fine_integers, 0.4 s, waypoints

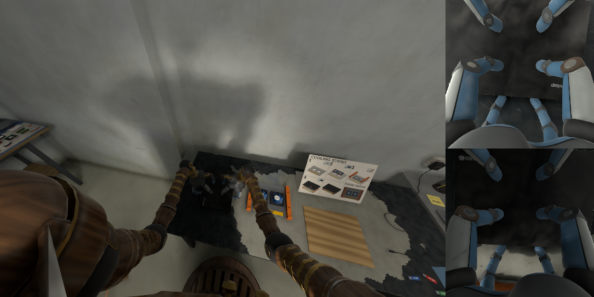R 635 98 39, -3 39 -92, 78 -57 -27, 111, tips 0 -59 179, 60 0 179, -2 71 179, -64 2 179. L 615 257 38, 6 -39 -92, -62 -73 27, 103, tips 0 60 179, 59 0 179, -1 -63 179, -61 -10 178. Base. Camera 112 20 1052, 66 15 -73, 23 -97 0
63456,9772,3857,-24843,-11994,-2090,11115,0,-5944,17899,5967,-27,17919,-249,7131,17924,-6431,196,17930,61464,25706,3788,26191,-9019,2726,10310,0,5985,17896,5950,0,17906,-75,-6285,17905,-6129,-973,17825,0,0,0

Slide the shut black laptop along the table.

61257,11227,3526,-22326,-15382,-1067,9148,0,-5868,17895,5977,-27,17912,427,4071,17567,-5250,-677,17754,55412,24306,3497,27179,-4931,3466,8460,0,5980,17899,5984,0,17912,333,-4930,17702,-5513,1110,17854,18,9,0
